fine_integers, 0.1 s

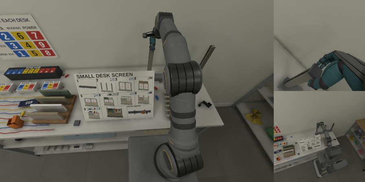R 632 23 287, 0 0 -100, 100 0 0, 42, tips 13 12 105, 18 67 106, 3 67 105. Base. Camera 13 155 694, 59 -4 -81, -6 -100 0
63248,2289,28748,-22159,-22226,1,4243,1276,1181,10465,1782,6711,10561,300,6657,10530,0,0,0

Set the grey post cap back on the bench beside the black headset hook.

63222,2544,28746,-22147,-22239,-9,4264,1291,1163,10465,1779,6725,10562,304,6658,10527,-3,15,-1
